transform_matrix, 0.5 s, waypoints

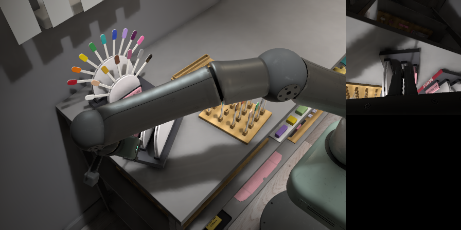R 445 487 122, 19 -38 -91, 90 45 0, 3. Camera 21 716 793, 48 -44 -76, -71 -70 -4
matrix: -0.403 0.895 0.189 0.445 0.811 0.445 -0.379 0.487 -0.424 0.000 -0.906 0.122; gripper: 0.003

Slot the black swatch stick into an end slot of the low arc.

matrix: -0.403 0.895 0.188 0.450 0.811 0.445 -0.379 0.477 -0.423 0.000 -0.906 0.115; gripper: 0.000
